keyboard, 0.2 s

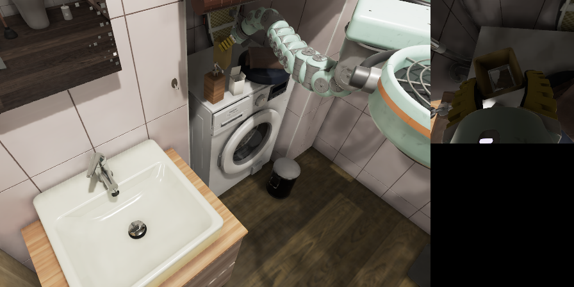R 85 619 1136, -55 76 36, 55 0 83, 66. Camera 815, 4 75 66, 100 -5 0

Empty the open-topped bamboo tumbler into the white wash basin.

> r7 x9
